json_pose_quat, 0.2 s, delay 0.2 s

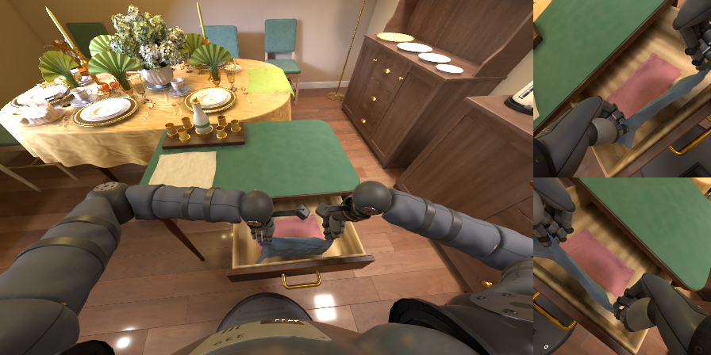R 320 -226 811, -44 0 -90, 89 11 -44, 0, tips 15 39 123, 22 50 126, 3 44 124, -13 47 122, -27 49 109. L 325 -34 805, -44 1 -90, -89 13 44, 0, tips 18 -51 123, 20 -65 125, 4 -54 126, -12 -53 122, -28 -56 109. Base. Head -6 50. Camera 127 -8 1350, 64 -7 -77, -11 -99 0
{"right": {"position": [0.320, -0.226, 0.811], "rotation": [0.169, -0.649, -0.726, 0.150], "gripper": 0.000, "thumb": [0.015, 0.039, 0.123], "index": [0.022, 0.050, 0.126], "middle": [0.003, 0.044, 0.124], "ring": [-0.013, 0.047, 0.122], "little": [-0.027, 0.049, 0.109]}, "left": {"position": [0.325, -0.034, 0.805], "rotation": [0.168, 0.640, -0.734, -0.152], "gripper": 0.000, "thumb": [0.018, -0.051, 0.123], "index": [0.020, -0.065, 0.125], "middle": [0.004, -0.054, 0.126], "ring": [-0.012, -0.053, 0.122], "little": [-0.028, -0.056, 0.109]}, "base": [0.000, 0.000, 0.000], "head": [-0.105, 0.871]}

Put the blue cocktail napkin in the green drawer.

{"right": {"position": [0.333, -0.226, 0.791], "rotation": [0.149, -0.653, -0.731, 0.132], "thumb": [0.018, 0.065, 0.111], "index": [0.019, 0.032, 0.117], "middle": [0.005, 0.040, 0.121], "little": [-0.027, 0.050, 0.109]}, "left": {"position": [0.338, -0.034, 0.784], "rotation": [0.149, 0.644, -0.739, -0.132], "thumb": [0.019, -0.074, 0.111], "index": [0.020, -0.052, 0.121], "middle": [0.005, -0.043, 0.121], "ring": [-0.012, -0.054, 0.122]}, "head": [-0.107, 0.871]}
